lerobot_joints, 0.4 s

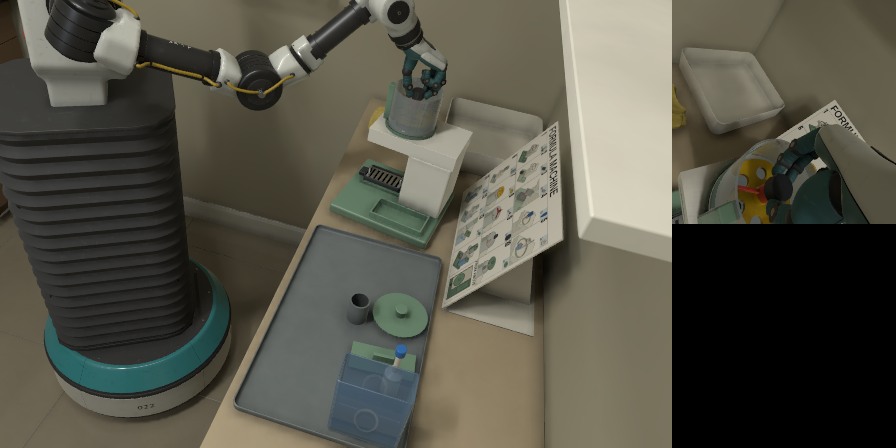R joints 65 -4 68 -4 -93 2, 689 -194 1059, 0 0 -100, 100 -1 0, 22, tips 14 28 124, 24 64 126, 6 65 125, -10 40 60, -21 40 55. Torso joints 319. Base. Camera 158 -1181 1633, 27 69 -67, 96 -27 11
{"j1.pos": 65.4, "j2.pos": -4.5, "j3.pos": 68.3, "j4.pos": -4.5, "j5.pos": -93.3, "j6.pos": 2.2, "grip.pos": 23, "thumb_x.pos": 14.2, "thumb_y.pos": 27.6, "thumb_z.pos": 124.0, "index_x.pos": 23.8, "index_y.pos": 64.2, "index_z.pos": 125.7, "middle_x.pos": 5.7, "middle_y.pos": 64.6, "middle_z.pos": 125.1, "ring_x.pos": -9.7, "ring_y.pos": 40.1, "ring_z.pos": 60.3, "little_x.pos": -20.8, "little_y.pos": 40.3, "little_z.pos": 54.6, "t1.pos": 318.6, "forward.pos": 0.0, "left.pos": 0.0, "turn_left.pos": 0.0}

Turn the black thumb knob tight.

{"j1.pos": 68.6, "j2.pos": -10.8, "j3.pos": 56.4, "j4.pos": -30.6, "j5.pos": -93.4, "j6.pos": 36.4, "grip.pos": 8, "thumb_x.pos": 17.0, "thumb_y.pos": 44.6, "thumb_z.pos": 119.0, "index_x.pos": 22.0, "index_y.pos": 53.8, "index_z.pos": 122.7, "middle_x.pos": 5.7, "middle_y.pos": 57.5, "middle_z.pos": 122.1, "ring_x.pos": -9.7, "ring_y.pos": 40.6, "ring_z.pos": 57.8, "little_x.pos": -20.9, "little_y.pos": 40.2, "little_z.pos": 52.3, "t1.pos": 318.6, "forward.pos": -0.2, "left.pos": 0.0, "turn_left.pos": 0.0}
